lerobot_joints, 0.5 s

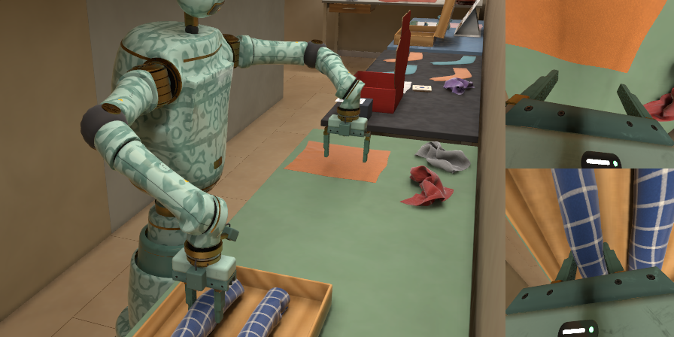R joints 108 81 -124 70 -103 79 -126, 404 -640 845, -1 -1 -100, 100 0 -1, 44. L joints 95 40 -98 99 114 -96 -3, 503 188 882, 0 0 -100, 100 -3 0, 110. Torso joints 287. Base. Camera 805 -1463 1512, -32 87 -38, 94 34 0
{"right_j1.pos": 108.1, "right_j2.pos": 81.1, "right_j3.pos": -123.7, "right_j4.pos": 69.8, "right_j5.pos": -102.5, "right_j6.pos": 79.4, "right_j7.pos": -126.3, "right_grip.pos": 40, "left_j1.pos": 95.3, "left_j2.pos": 39.7, "left_j3.pos": -98.1, "left_j4.pos": 99.0, "left_j5.pos": 114.3, "left_j6.pos": -95.9, "left_j7.pos": -2.7, "left_grip.pos": 100, "t1.pos": 287.4, "forward.pos": 0.0, "left.pos": 0.0, "turn_left.pos": 0.0}

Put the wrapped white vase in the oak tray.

{"right_j1.pos": 107.0, "right_j2.pos": 84.4, "right_j3.pos": -123.8, "right_j4.pos": 73.3, "right_j5.pos": -103.4, "right_j6.pos": 77.2, "right_j7.pos": -124.9, "right_grip.pos": 31, "left_j1.pos": 95.3, "left_j2.pos": 39.8, "left_j3.pos": -98.1, "left_j4.pos": 99.0, "left_j5.pos": 114.2, "left_j6.pos": -95.9, "left_j7.pos": -2.7, "left_grip.pos": 100, "t1.pos": 287.4, "forward.pos": 0.0, "left.pos": -0.2, "turn_left.pos": 0.0}
